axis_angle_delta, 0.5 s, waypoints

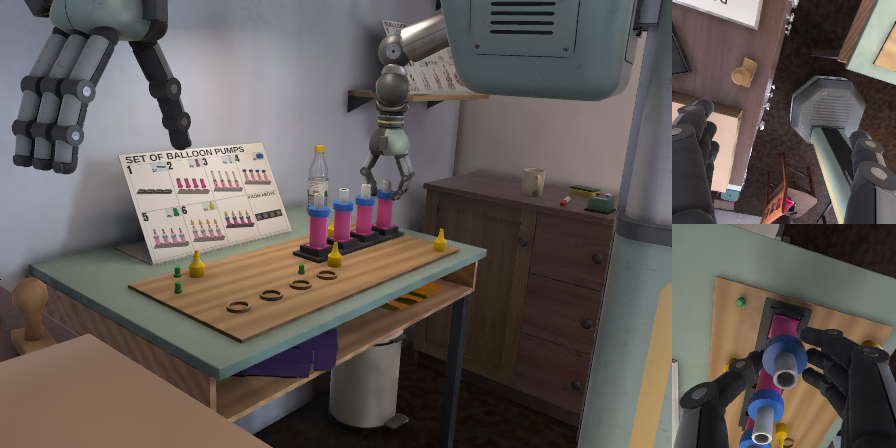R 448 -534 116, 0 -1 -100, -99 -14 0, 38, tips 0 -28 145, 23 25 146, 0 28 147, -23 25 146. L 333 353 323, 0 0 -100, 0 -100 0, 126, tips 0 76 145, 23 -74 147, 0 -74 147, -23 -74 147. Base. Camera -74 724 398, 44 -86 -26, -88 -47 5

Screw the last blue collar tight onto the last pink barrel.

right position: -0.1 0.0 0.0; rotation: 0.00 -0.02 -1.00 61.0; gripper: 2.3; thumb: 0.0 0.5 -0.1; index: 0.0 -0.1 0.0; middle: 0.0 -0.6 -0.1; ring: 0.0 -0.1 0.0
left position: 0.0 0.0 0.0; rotation: 0.02 -0.99 -0.16 0.1
base: 0.0 0.0 0.0
